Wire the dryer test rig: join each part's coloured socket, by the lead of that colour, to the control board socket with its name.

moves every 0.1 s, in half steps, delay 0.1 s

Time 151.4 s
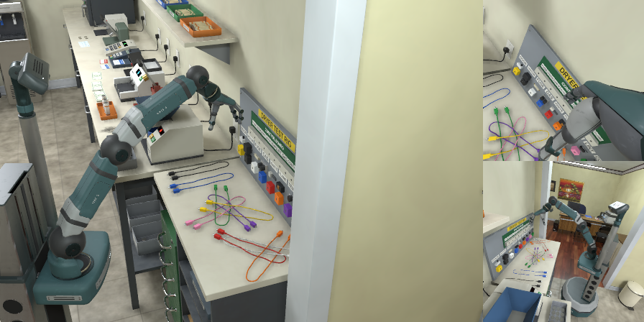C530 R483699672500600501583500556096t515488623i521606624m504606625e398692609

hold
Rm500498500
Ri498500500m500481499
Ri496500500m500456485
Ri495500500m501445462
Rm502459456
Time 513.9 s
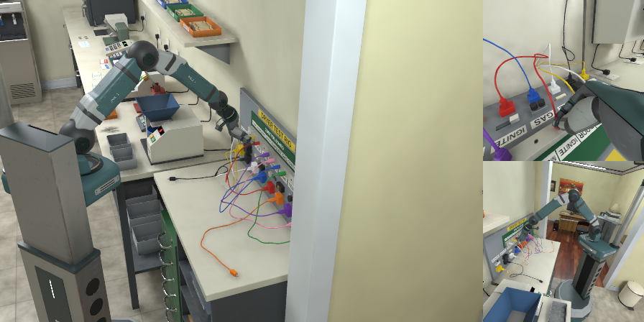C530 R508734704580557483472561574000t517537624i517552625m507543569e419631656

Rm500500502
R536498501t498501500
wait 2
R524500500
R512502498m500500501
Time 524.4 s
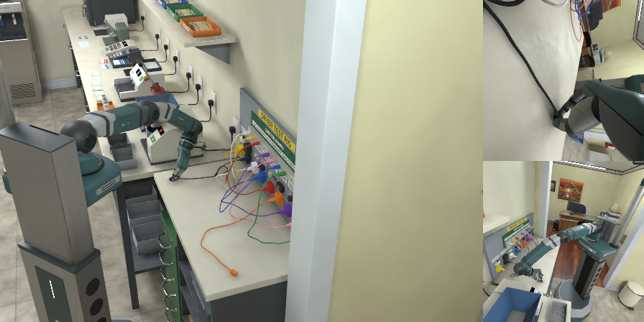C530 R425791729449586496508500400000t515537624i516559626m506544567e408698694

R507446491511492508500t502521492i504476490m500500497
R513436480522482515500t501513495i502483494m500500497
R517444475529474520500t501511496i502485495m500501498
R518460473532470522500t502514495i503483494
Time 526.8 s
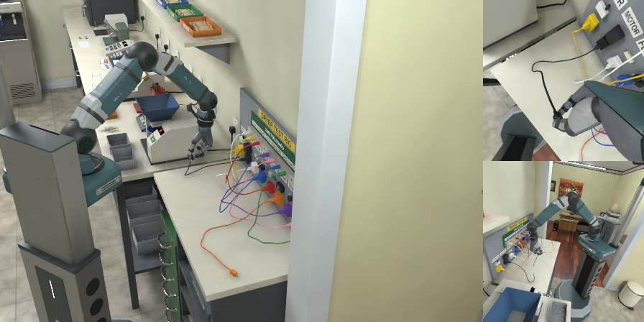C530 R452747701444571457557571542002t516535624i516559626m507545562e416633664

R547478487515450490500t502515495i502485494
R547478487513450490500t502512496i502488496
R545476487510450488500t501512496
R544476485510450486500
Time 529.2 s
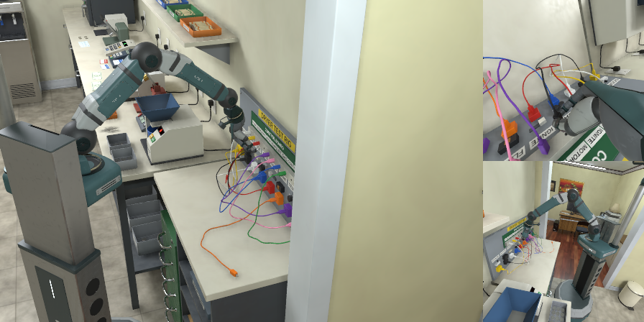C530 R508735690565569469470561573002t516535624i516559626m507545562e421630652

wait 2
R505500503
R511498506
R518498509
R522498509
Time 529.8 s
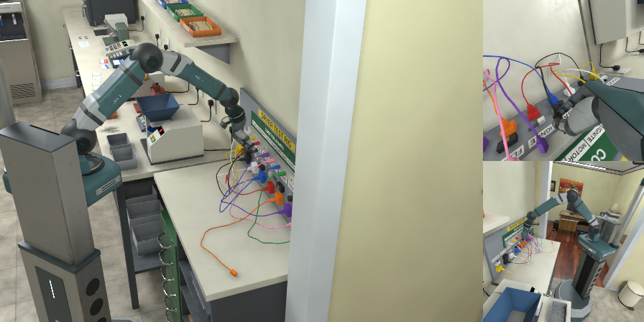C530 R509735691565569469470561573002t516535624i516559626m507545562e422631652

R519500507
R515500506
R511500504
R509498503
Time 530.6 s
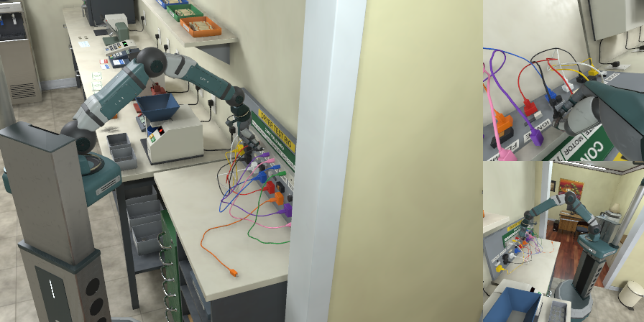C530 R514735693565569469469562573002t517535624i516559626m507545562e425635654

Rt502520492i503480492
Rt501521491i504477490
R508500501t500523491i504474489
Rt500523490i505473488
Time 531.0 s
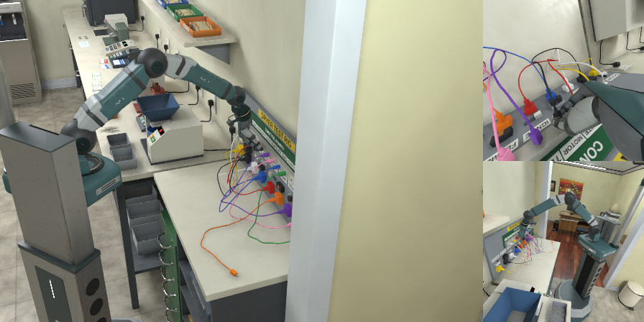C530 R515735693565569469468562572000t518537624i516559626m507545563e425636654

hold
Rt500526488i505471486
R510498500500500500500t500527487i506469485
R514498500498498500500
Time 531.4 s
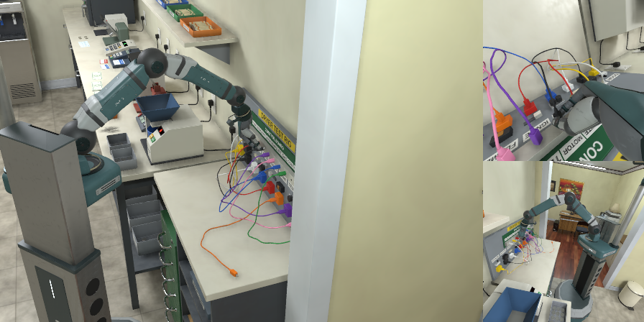C530 R515734693565569469468562572000t518537623i516559626m507545563e426636654

R518498501498496500500t500527487
R522498501498496500500
R525498502498498500500
R527498504498498500500
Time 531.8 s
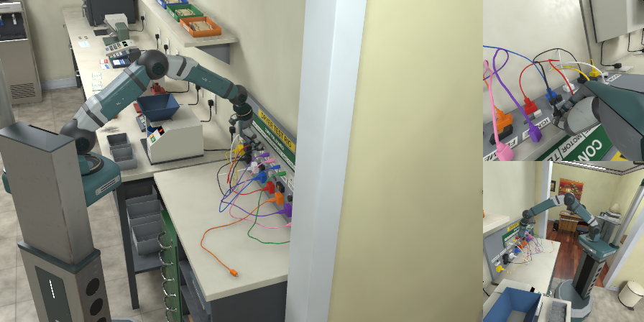C530 R516734694564570469466563570000t520538623i516560626m507545563e427638654

R525498502t500526488i506467484
R518498501
hold
hold
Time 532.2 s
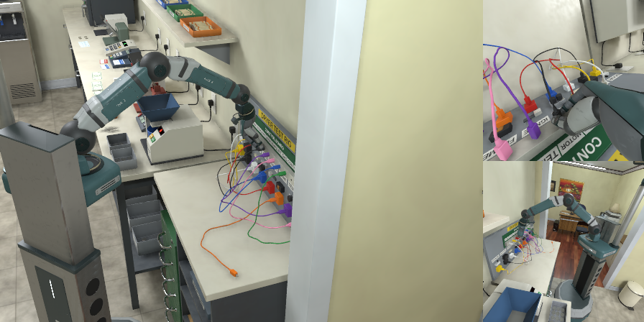C530 R517734694564570469464563569000t521538623i516560626m507545563e428639655

R510500500503502495500
R502500500505504495500
R498500498505506495500
R498500498
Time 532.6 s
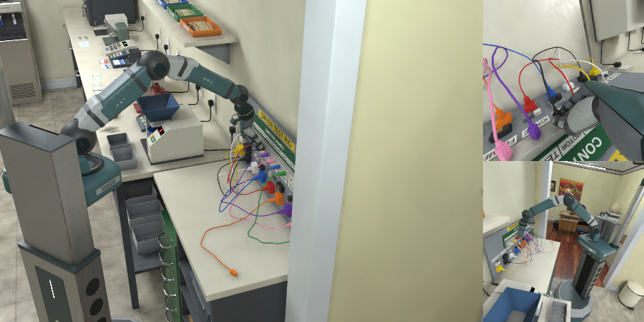C530 R517734694565569469467562571000t519538623i515560626m507545563e426637654

R498500498504502497500
hold
hold
R500500498500500500500t501521491i505475489
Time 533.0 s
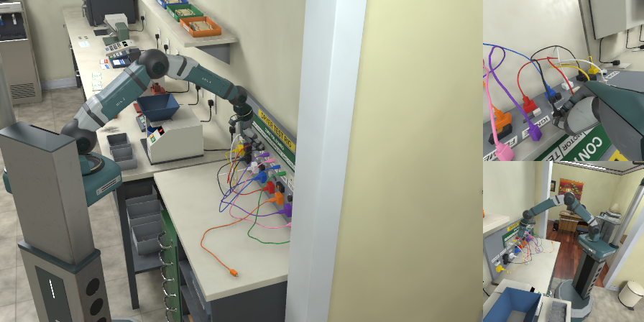C530 R517734694565569469469562572000t519537623i515560626m507545563e426636654

Rt500507498i501491498
Rt500499500i500501500
Rt500497500i500503500
R500500500t500495500i499504499
Rt499492500i500506499m500498503
Rt498493500i500504499m500499504
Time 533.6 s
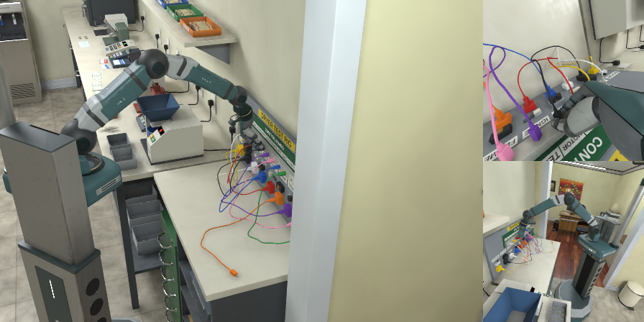C530 R517734694565569469469562572008t518532624i515565626m507544564e426636654

Rt497496501i500502500m500499508
R498500500
R488488502m500500503
R476474502500498500500i500499500m499500503
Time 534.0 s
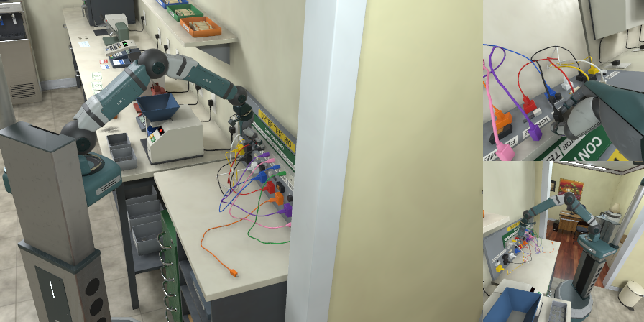C530 R516733694565569469469562572012t515528625i515567626m507543570e425635654

R464468487502502498500m499500503
R458476464505508495500
R466502434509520493500m500501502
R479530412513528492500
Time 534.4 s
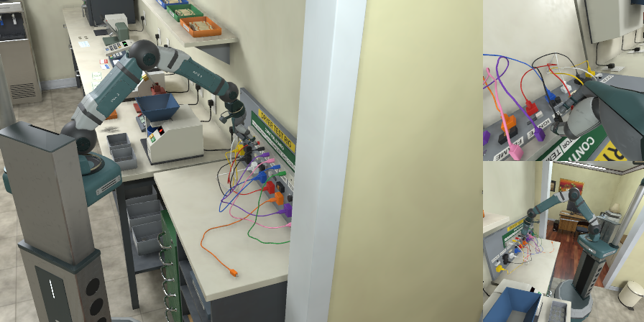C530 R508729687566568468476560576012t515528625i515567626m506543573e418626649

R485546401515532490500
R485548399515532490500
R483544397515532490500
R485544397514532488500
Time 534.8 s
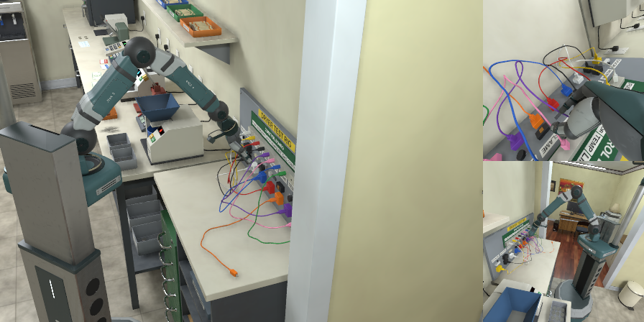C530 R504739665562567460500552585012t515528625i515566626m506543574e418623641

R487546397514532488500
R487546397514534488500
R485546397514534488500
R485546397512534488500
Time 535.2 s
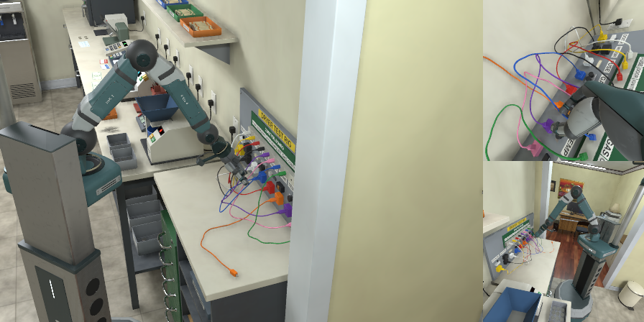C530 R501749644557566452526541587012t515528625i515566626m506543574e422624634

R487546397512534488500
R486546395514534486500
R487544397514534484500
R484544395512536484500
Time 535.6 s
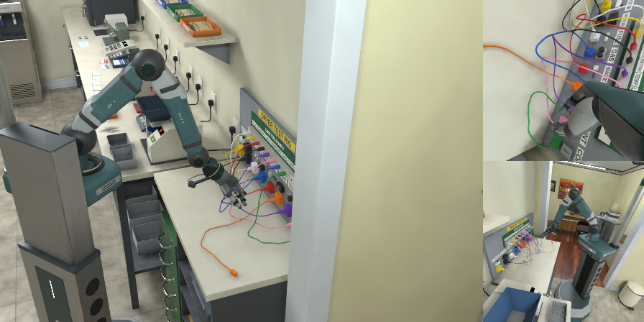C530 R497759622551566445551528581012t515528625i515566626m506543574e429630625

R484546395512534484500
R486546395512534484500
R485546397512534484500
R485544397511534482500
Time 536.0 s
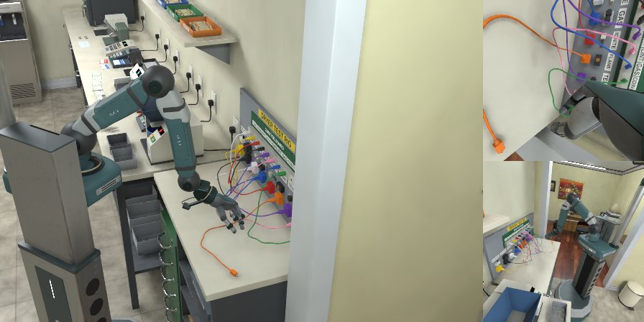C530 R494767603544566439571516569012t515528625i515566626m506543574e435637616

R485544401509532482500
R486544409510530484500
R491548437506520489500
R493548465503510493500
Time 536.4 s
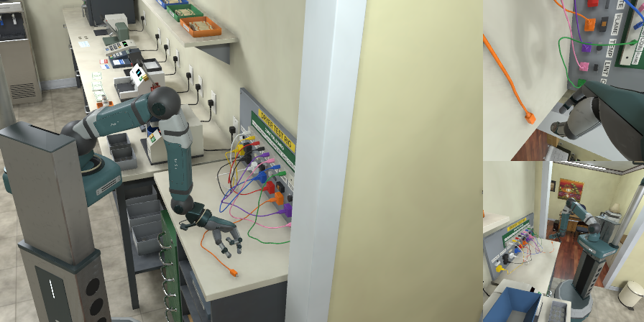C530 R491777583538566435586502552012t515528625i515566626m506543574e440649603

R496540484499504496500
R499528494
R500516498500500500500
hold
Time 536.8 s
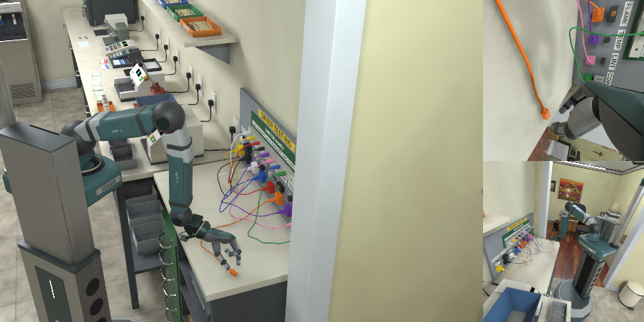C530 R491785580537565434587499549012t515528625i515566626m506543574e443659599

R500502502
hold
R500500500
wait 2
R502506500505502503500t500499500
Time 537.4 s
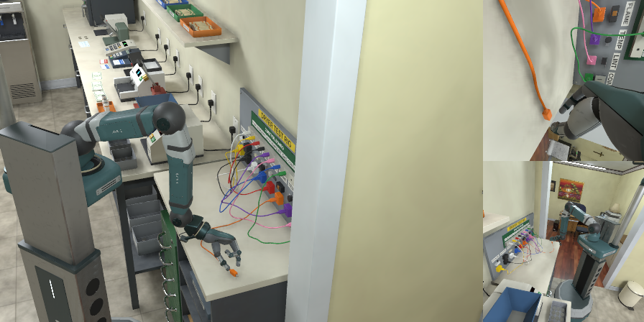C530 R491785580537566434587500549012t515528625i515566626m506543574e444659599

R504514499511506506500
R504520499513508506500
R502526502511506506500
R502526502507504503500
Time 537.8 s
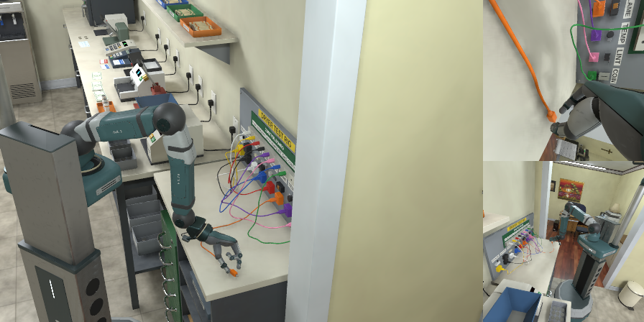C530 R491789580532572438589500545013t515527625i515566626m506543574e444660599

R500520502
R500512500
hold
R500504500500500502500
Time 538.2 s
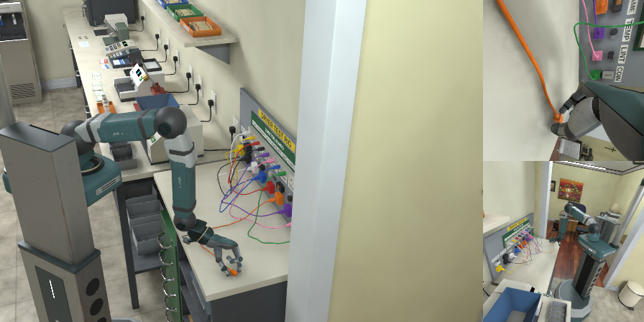C530 R491792580531573439590499544013t514527625i515566626m506543574e445663599

hold
Rt502500500
Rt502506500i501494500
Rt501506500
R500506500t501506500i501493500
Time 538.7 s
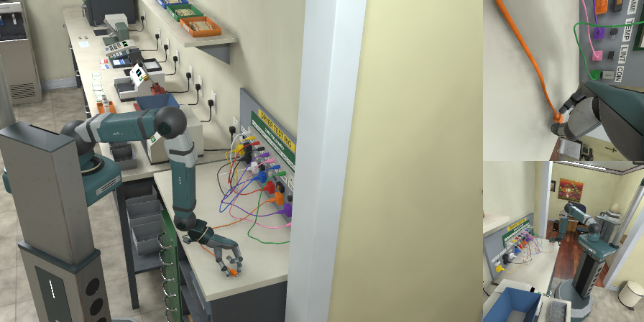C530 R491792580531573439590499544010t514529625i515565626m506543574e445663599

Rt501506499i501492499
Rt501505500i501491499
Rt500505500i501491499
Rt501500500i501494499
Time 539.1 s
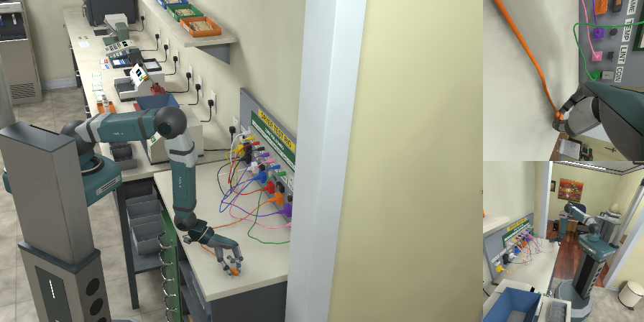C530 R492792581531573439590499545003t515535625i515562627m506543574e445663599

Rt501509496i502485495m500500499
Rt502518492i504476490m500500497
Rt503525489i506471487
Rt503523490m500500497
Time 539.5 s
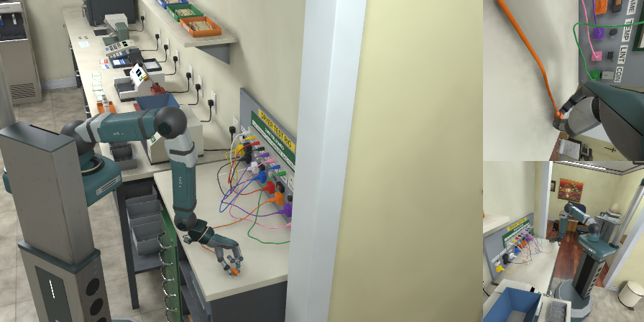C530 R492792581531573439590499545000t515536623i515560626m506544572e445663599

R496506499m500500497
Rm500500497
Rm500500497
hold
R496504499m500500497
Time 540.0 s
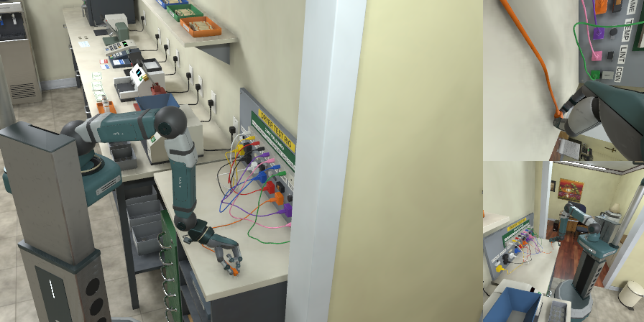C530 R492792581531573439590499544000t515537623i515560626m506544568e445663599

R496490499
R498470500498498502500
R505444509493492505500t502520492i505475489m500500497
R511430523487484508500t501512496i503482493
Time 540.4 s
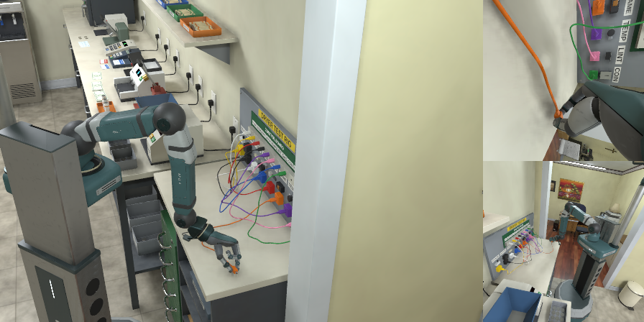C530 R492786581531572438588502547000t515537623i515560626m506544565e443656600

R519432536479474511500t500509497i502486495m500501498
R525440545474466516500m500501499
R527446548472464516500
R527446548472462514500t501511497
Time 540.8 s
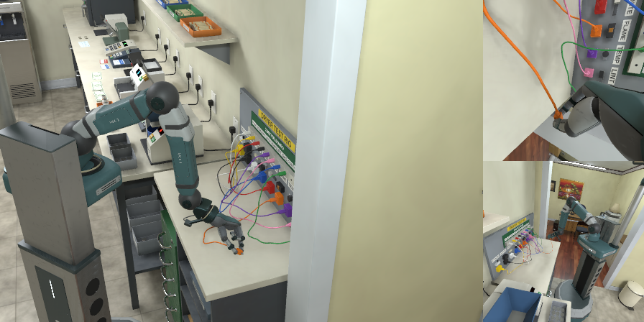C530 R496773588538566435577517562002t515535624i516559626m506545563e439646606

R528448550472462514500t501514496i503484495
R528448550474462514500t501517494i503482493
R528446550473462512500t502519493i504479492
R527446548473462512500t502521492i504477490
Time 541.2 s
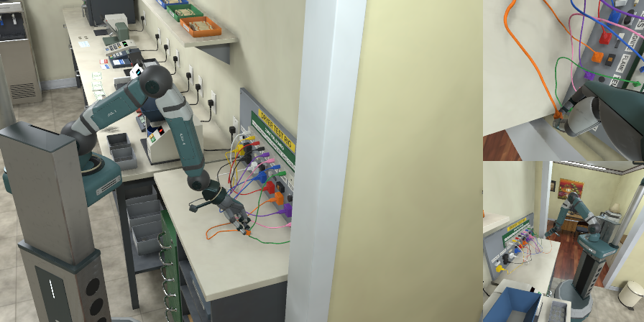C530 R503760600552556435551541576001t515536624i516559626m506545563e432634615

R527446548472460512500t502523490i504475488
R527448548472460512500t503524490i502473487
R527448548473460510500
R530446550473460510500i503474488
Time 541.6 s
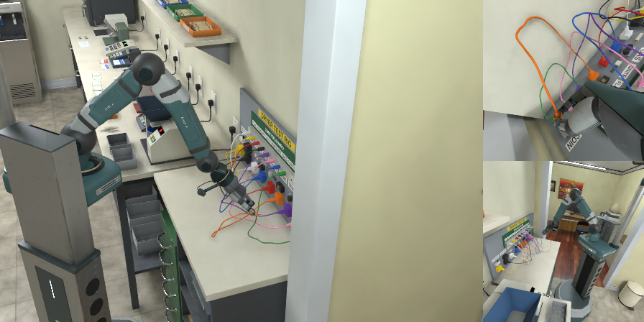C530 R510748611566548442524560576001t514536624i518558626m506545563e427627620

R529444548475460510500
R529444548475460508500
R527444548475460508500
R529446546475460508500
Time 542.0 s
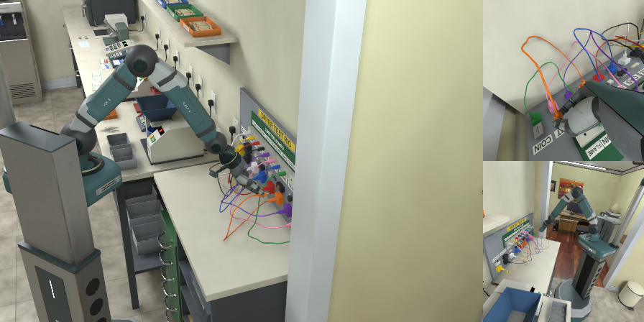C530 R516736621579542455498575566001t515536624i516558626m506545563e422623624

R537464543479464507500
R542486540484472504500t505525489
R541510530490484503500
R537522519496492501500
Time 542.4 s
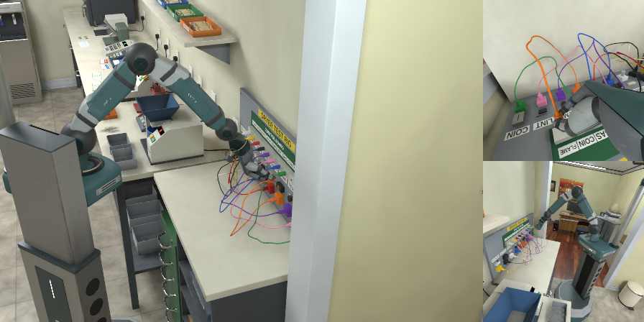C530 R525732630585541467482582554001t516536624i516559626m506545563e424625627

R528520510t502521492i504477490
R519512507t501513496i503484494
R511506506t500510497i501487496
Rt500511497i500486495
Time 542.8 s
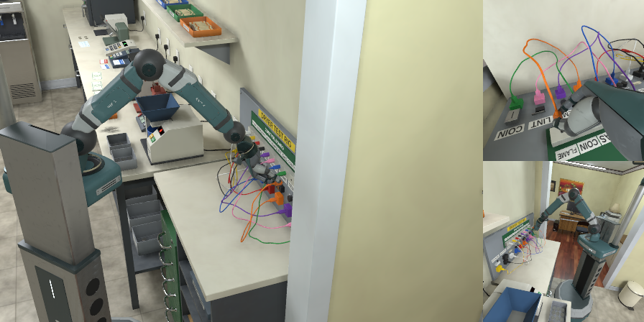C530 R529735632586540468481582554002t517535624i517559626m506545563e428629628

hold
R500500500
hold
hold
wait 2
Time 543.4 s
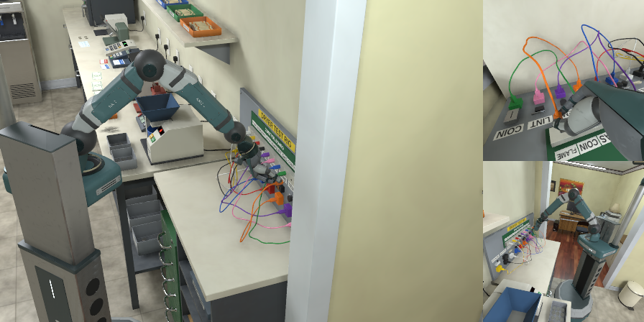C530 R530735632586540468482582554002t516535624i516559626m506545563e428629628

R507502503
R511502506
R518500509
R522500511502500500500
R520500509t500514495i503484494
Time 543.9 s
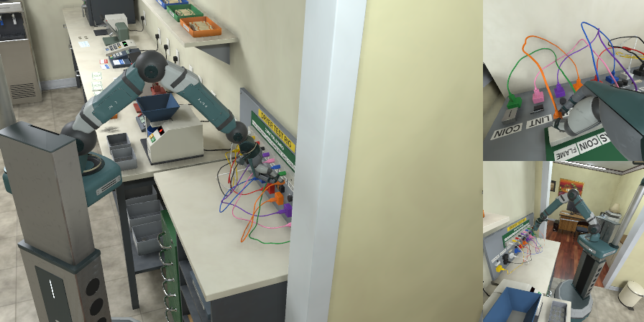C530 R532736633586540468481582554002t516535624i516559626m506545563e429631629

R515502506t500516494i503482493
R515498504t501519493i504479492
R514498502t501521492i504477490
R516498502500500502500t501523491i503474489
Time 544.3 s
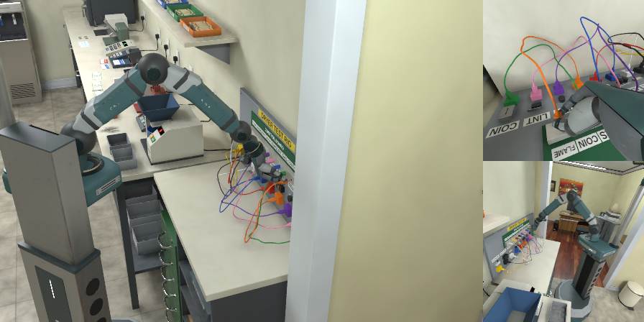C530 R534736635586541469481582554001t516535624i517559626m506545563e430632629

R520496501t503525490i501472487
R522496501500502500500
R524496500500502500500
R524496500t504526489
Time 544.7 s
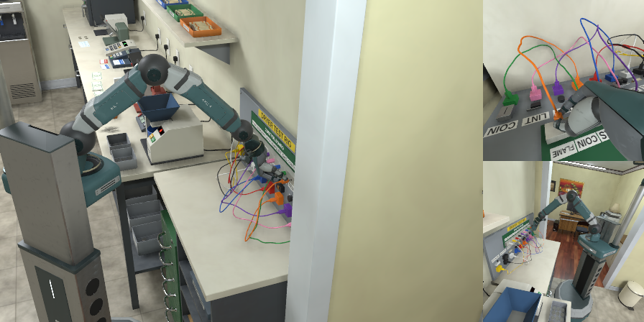C530 R535736635585542470479582553001t514536624i516558626m506545562e431633630

hold
R524496498502504498500
hold
hold
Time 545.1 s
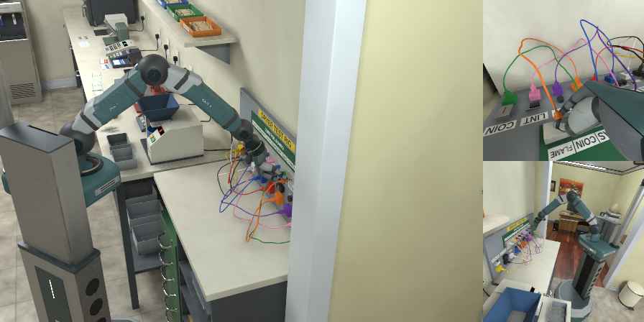C530 R535736636586543471477582552000t514536624i516558626m505544561e431633630

hold
hold
hold
hold
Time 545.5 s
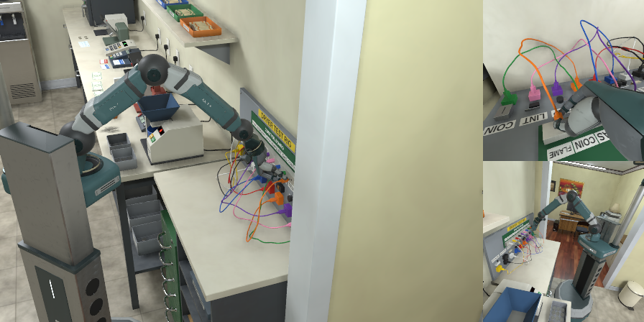C530 R535736636586543471477582552000t514536624i516558626m505544561e431633630

R519498491503508495500
R511500490
R506500487503508495500
R504500485504508497500
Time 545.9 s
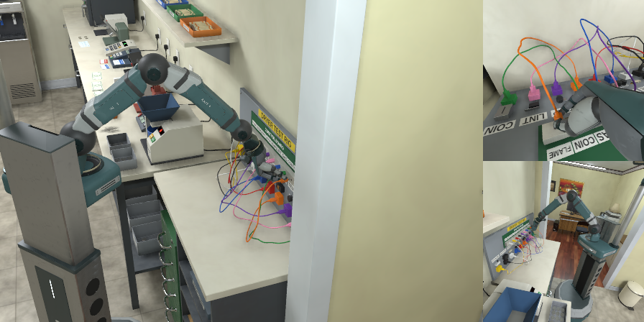C530 R534736636586541470479582553000t514536624i516558626m506544561e430632630

R502498486
R500498486
R500500486
hold
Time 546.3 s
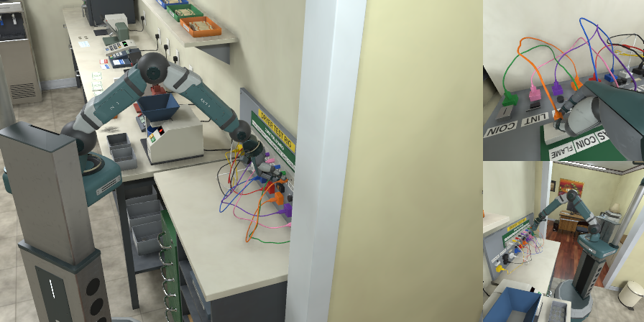C530 R534736635586541469481582554001t514536624i516558626m506545562e430631630

R501500492500502500500
hold
Rt504523491i505475489
R500500498t503516495i503482493
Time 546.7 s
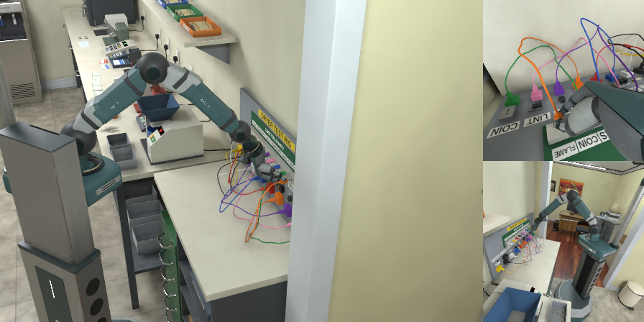C530 R534736634586541468481582554001t514536624i516558626m506545563e430631629

Rt503512496i503485495
R500500502
hold
R504498499
